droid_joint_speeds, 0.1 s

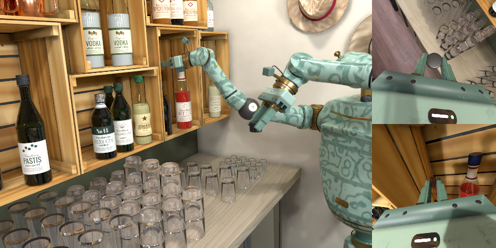R joints 102 11 19 55 122 73 159, 662 -552 589, 74 -66 -12, -66 -75 2, 14. L joints 136 23 -101 89 -115 88 -144, 568 69 418, 67 -9 -73, -12 -99 1, 33. Torso joints 364. Camera 1080 865 630, -34 -92 -21, -93 36 -6

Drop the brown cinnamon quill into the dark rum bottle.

[-0.04, -0.03, 0.00, 0.08, -0.02, 0.05, -0.03, 0.90, 0.00, 0.00, 0.00, 0.00, 0.00, 0.00, 0.00, 0.76, 0.000]
